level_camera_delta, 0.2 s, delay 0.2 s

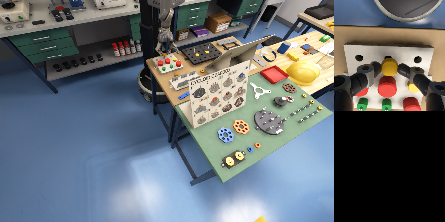R 11 698 1004, -1 100 -1, 90 1 43, 26, tips 0 -25 176, 30 104 172, 0 24 178, -30 104 171. Base. Camera 1588, 3 84 54, 100 -4 0

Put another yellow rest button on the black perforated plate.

R571452512500535500485t500512496i500491504m500481494r500491505 B500500500
